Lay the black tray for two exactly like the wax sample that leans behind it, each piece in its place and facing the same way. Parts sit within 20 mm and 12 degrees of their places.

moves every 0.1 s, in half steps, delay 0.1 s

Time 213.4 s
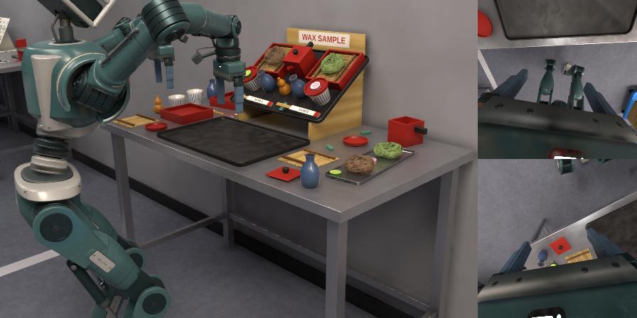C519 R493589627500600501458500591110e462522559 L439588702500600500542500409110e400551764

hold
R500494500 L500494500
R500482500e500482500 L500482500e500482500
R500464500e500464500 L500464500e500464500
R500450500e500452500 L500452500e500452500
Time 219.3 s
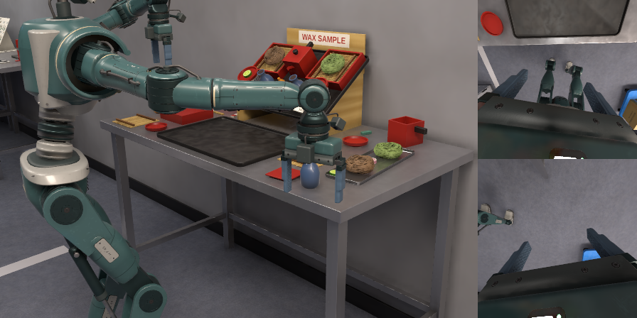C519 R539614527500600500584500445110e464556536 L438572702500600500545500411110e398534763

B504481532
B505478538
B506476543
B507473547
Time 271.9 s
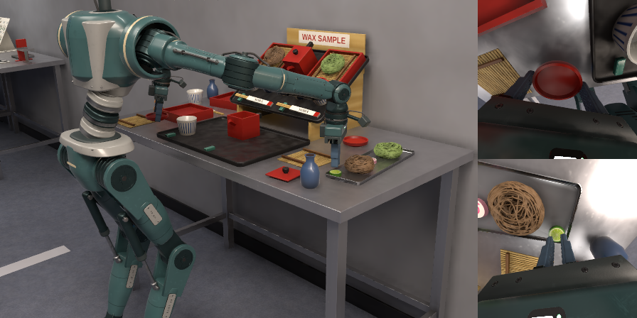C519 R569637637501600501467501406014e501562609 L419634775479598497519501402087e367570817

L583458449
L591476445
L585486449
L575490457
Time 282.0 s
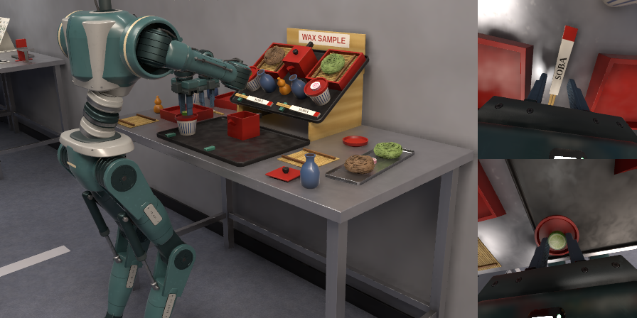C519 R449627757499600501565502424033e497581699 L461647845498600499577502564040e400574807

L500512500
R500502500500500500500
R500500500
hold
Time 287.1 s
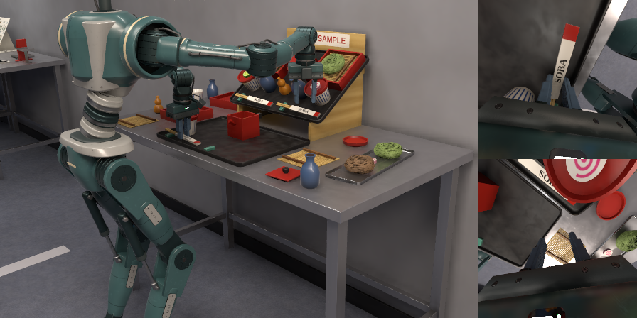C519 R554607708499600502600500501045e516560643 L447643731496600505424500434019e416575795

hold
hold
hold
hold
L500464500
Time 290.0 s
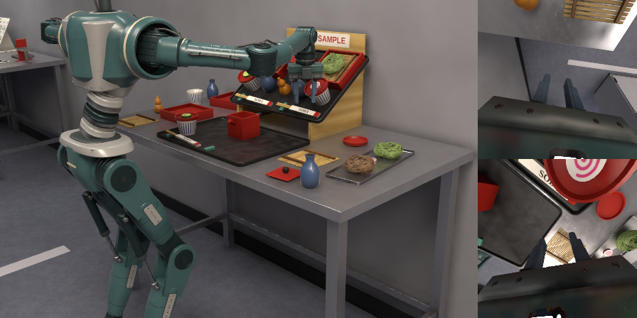C519 R554607708499600502600500501045e516560643 L373614853481595524418498443028e319552804

L420498611508504504500
L418500609508504504500
L418500611508504504500
L418500611508502504500
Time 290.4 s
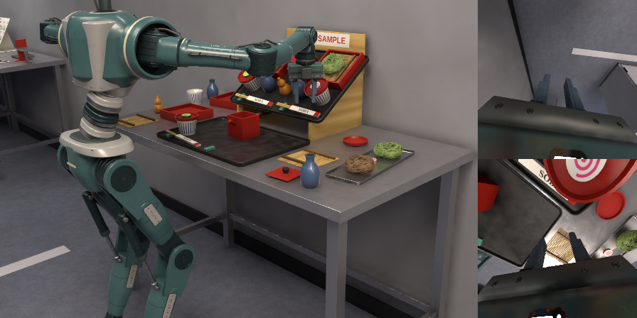C519 R554607708499600502600500501045e516560643 L356614875479593529416498445028e318552804

L420500607506502504500e532500523
L428500597506504504500e540498527
L437500585506504502500e544498529
L453500565506502502500
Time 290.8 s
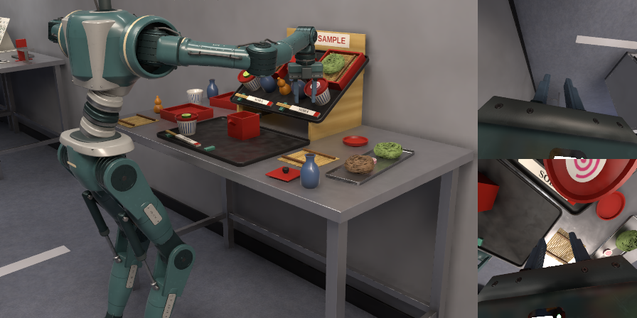C519 R554607708500600502600500501045e516560643 L337614898477592532415497447028e327552810

L469498547506502502500
L486500524
L496500510
hold
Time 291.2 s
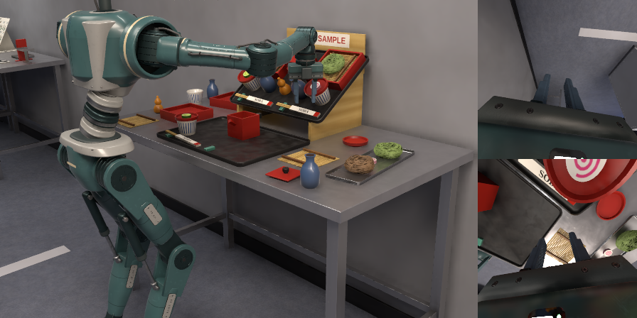C519 R554607708500600502600500501045e516560643 L332614904477591534415498448028e332553812

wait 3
L502500500
L502500502
hold
hold
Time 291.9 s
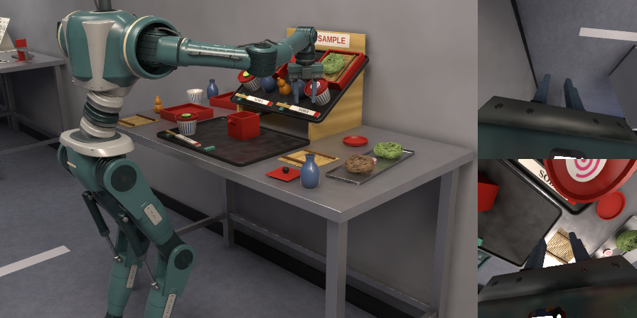C519 R554607708499600502600500501045e516560643 L333614904477591534415498448028e332553812

hold
hold
B500500493
B500501481
B499501467
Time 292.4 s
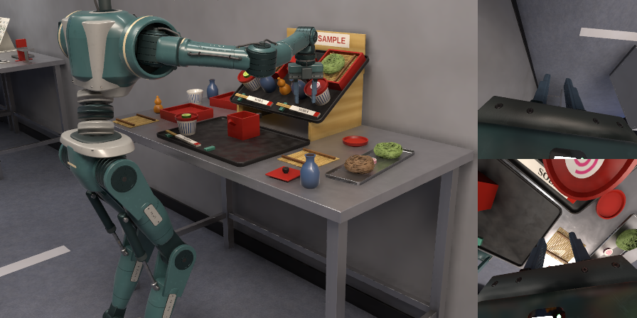C519 R554607705500600502600500499045e515560641 L338614906478591535414498450028e335553814

B499502454
R500500498 B499502443
B499502434
B499502428
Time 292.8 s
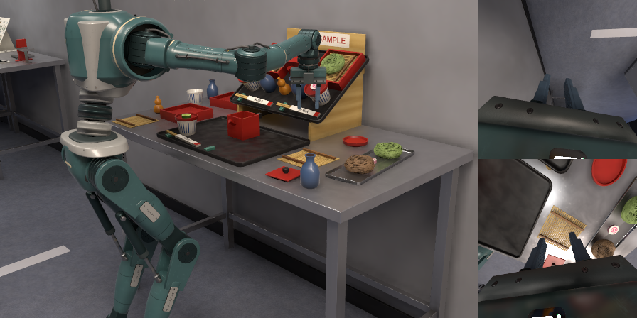C519 R554606684500600502599500486045e508560628 L365614911482591537408498461028e348553819

B499503424
B499503422
B498503423
B498503426
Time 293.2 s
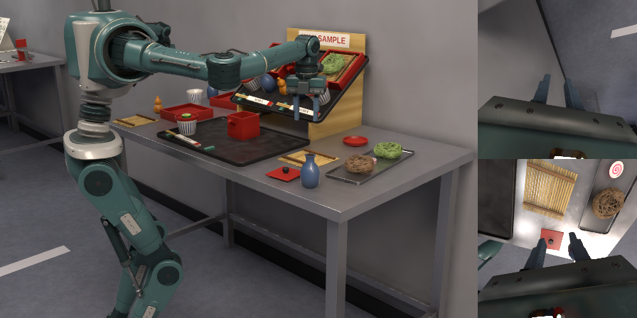C519 R548607649500600502594500465045e491560605 L414614912491591540402498483028e376553827

B499503433
B500502441
L500502500 B500502452
B499501464
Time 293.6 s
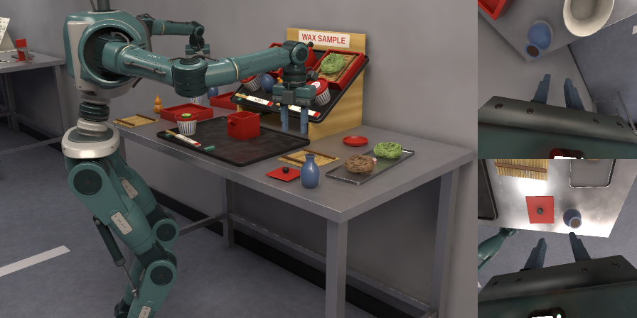C519 R535607619501600502584501446045e467560585 L458614904499591541400498503028e406553828

B499501478
hold
hold
hold
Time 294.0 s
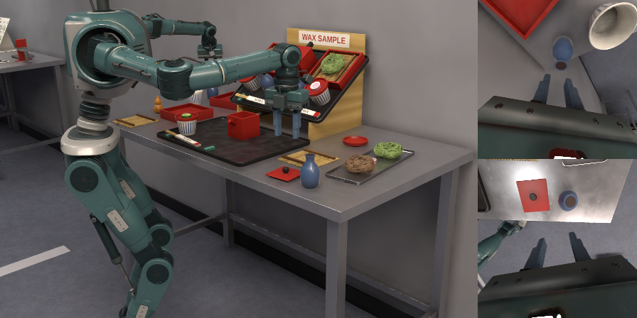C519 R532607613501600502582501443045e463560583 L465614901501591541400498507028e411553827

hold
R502502500500500500509 L500502500500500500526
R516510504 L498512500
R532522509 L498522502500502500500
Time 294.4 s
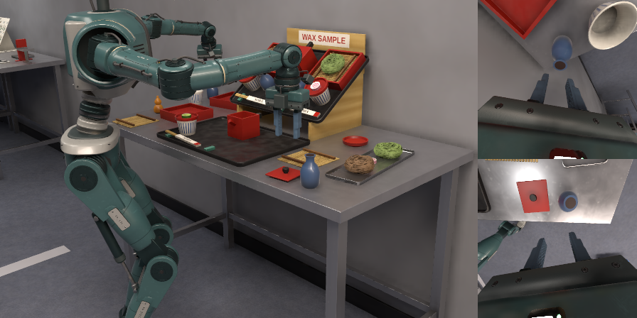C519 R533607614501600502582500443045e464560584 L465615901501591541400498507043e411553827

R556532517 L500518502
R570536519
R560534517 L500502500
R540530511
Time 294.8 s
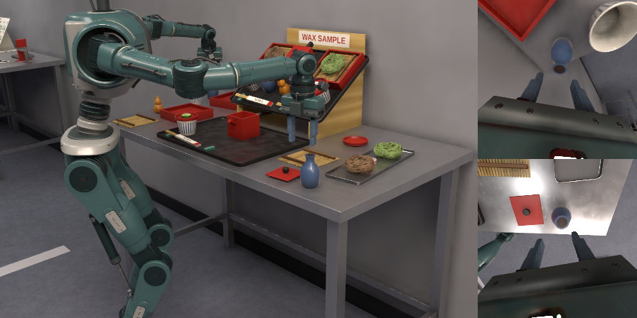C519 R544614617500600502582501443054e471561592 L465617902501591541400498508054e411554827

R520518504498500498500
R506508500
hold
hold
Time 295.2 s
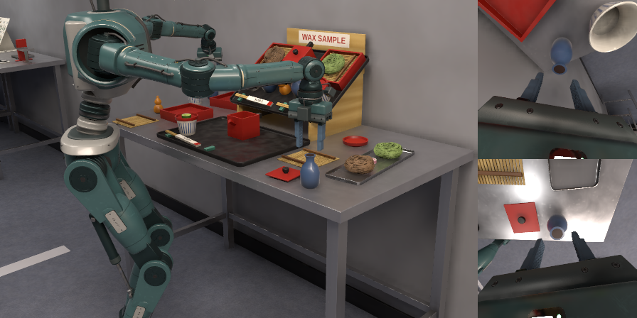C519 R547617618500600501582500443054e474563598 L465617902501591541400498508054e411554827

hold
hold
hold
L498498502
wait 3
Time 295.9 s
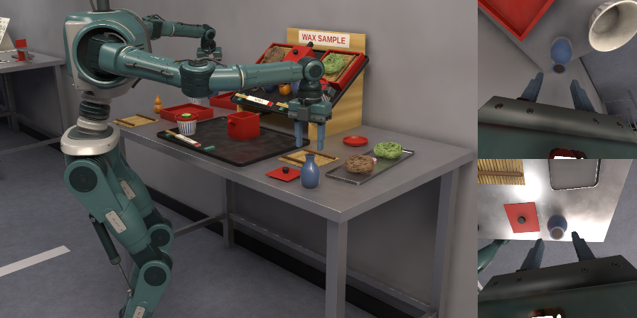C519 R547617618500600501582500443054e474563598 L465617902501591541400498508054e411554827

L500514498
L502530498500500502500
L502544500
L500546500
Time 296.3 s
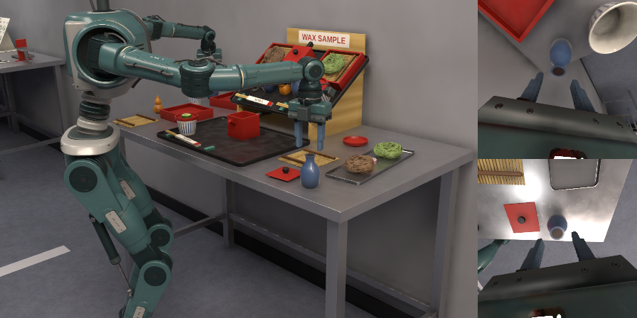C519 R547617618500600501582500443054e474563598 L465620902501591541400497508054e412554827

L500538500
L500526500502500500472
L500514500
hold
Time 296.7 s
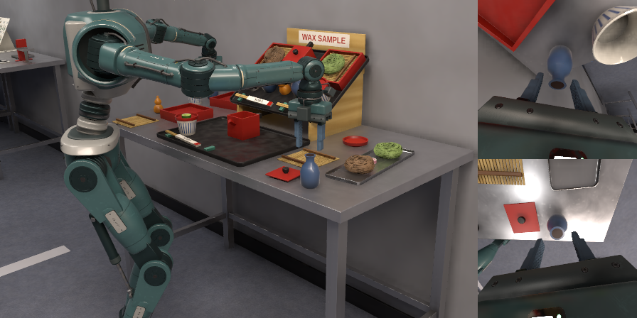C519 R547617618500600501582500443054e474563598 L464628902500591542400497508048e415558826

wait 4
L500498500500500500494
hold
hold
hold
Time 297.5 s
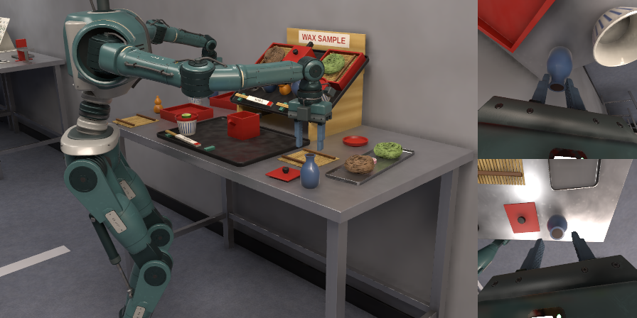C519 R547617618500600501582500443054e474563598 L465628902500591542400497508031e415558826

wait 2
L500478498
L500456496
L504444480
L507446458500498500500
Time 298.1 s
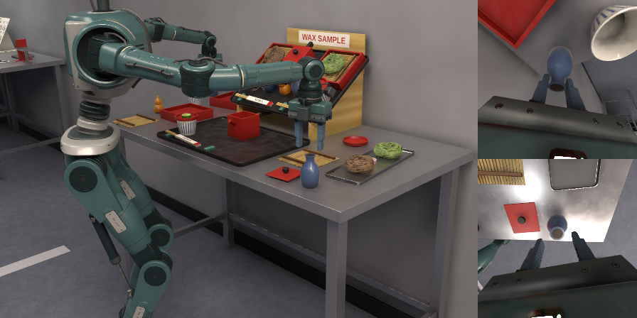C519 R547617618500600501582500443054e474563598 L465623901500591542400497508031e413556827

L515446428
L516448404498496500500
L518454384
L520460374498496500500
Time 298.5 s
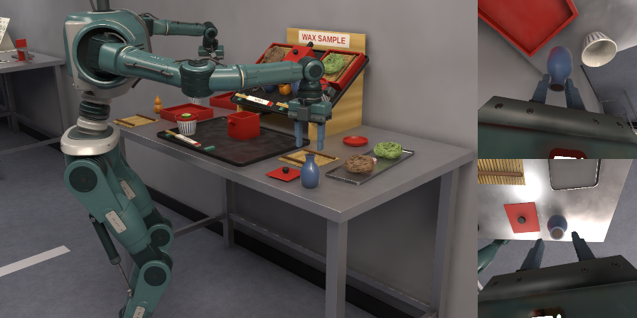C519 R547617618500600501582500443054e474563598 L468612885500591542400497505031e403552828

L520464370498496500500
L520466370498496500500
L518468370500496500500
L516468370500494500500
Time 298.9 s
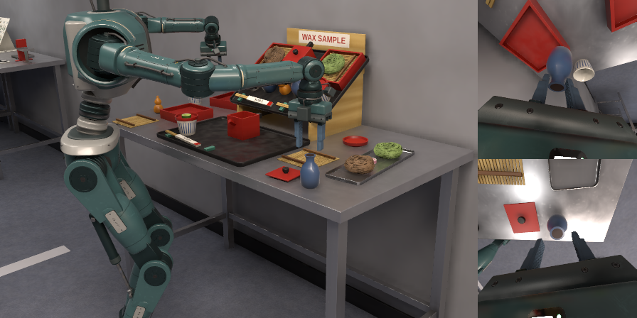C519 R547617618500600501582500443054e474563598 L473603855500590543400498502031e398551828

L516470368
Re500502500 L516470366498496502500e540490497
L512472366498496502500e550486495
L510474366498494500500
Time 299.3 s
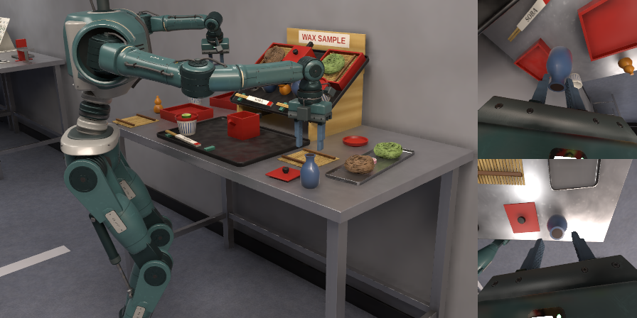C519 R547617618500600501582500443054e474563598 L476598832499590543400499499031e402550828

L508486364498494500500
L506496364498494502500
L504510364498494502500
L500520364500494502500e594498468
